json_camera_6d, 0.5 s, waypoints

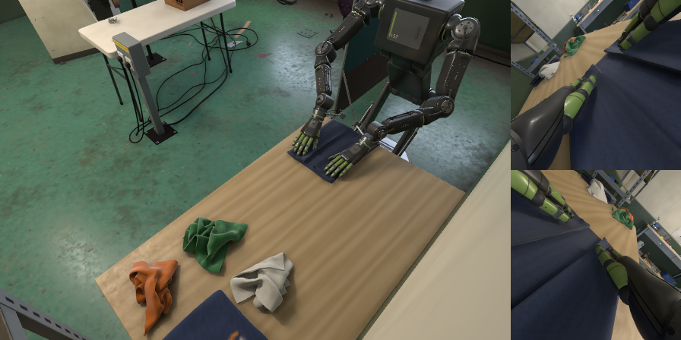R 261 -107 1499, -6 76 65, -56 51 -65, 30, tips 56 104 75, 27 144 97, 4 154 102, -18 145 97, -40 123 85. L 388 -4 1406, -13 73 67, 85 -26 45, 30, tips 56 -104 74, 27 -144 97, 5 -153 102, -18 -145 97, -40 -123 85. Base. Camera 1849, -5 -65 -76
{"right": {"position": [0.261, -0.107, 1.499], "rotation": [0.824, 0.403, -0.399, -0.564, 0.514, -0.646], "gripper": 0.030, "thumb": [0.056, 0.104, 0.075], "index": [0.027, 0.144, 0.097], "middle": [0.004, 0.154, 0.102], "ring": [-0.018, 0.145, 0.097], "little": [-0.040, 0.123, 0.085]}, "left": {"position": [0.388, -0.004, 1.406], "rotation": [-0.505, -0.629, 0.592, 0.854, -0.262, 0.450], "gripper": 0.030, "thumb": [0.056, -0.104, 0.074], "index": [0.027, -0.144, 0.097], "middle": [0.005, -0.153, 0.102], "ring": [-0.018, -0.145, 0.097], "little": [-0.040, -0.123, 0.085]}, "base": [0.000, 0.000, 0.000]}

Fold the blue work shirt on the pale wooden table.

{"right": {"position": [0.229, -0.079, 1.485], "rotation": [0.823, 0.405, -0.399, -0.567, 0.542, -0.620], "gripper": 0.015, "thumb": [0.056, 0.104, 0.075], "index": [0.027, 0.143, 0.097], "middle": [0.002, 0.145, 0.111], "ring": [-0.018, 0.145, 0.097], "little": [-0.040, 0.123, 0.086]}, "left": {"position": [0.357, 0.025, 1.391], "rotation": [-0.505, -0.630, 0.590, 0.857, -0.286, 0.428], "gripper": 0.026, "thumb": [0.057, -0.103, 0.074], "index": [0.026, -0.144, 0.097], "middle": [0.004, -0.146, 0.109], "ring": [-0.018, -0.145, 0.098], "little": [-0.040, -0.123, 0.085]}, "base": [0.000, 0.000, 0.000]}
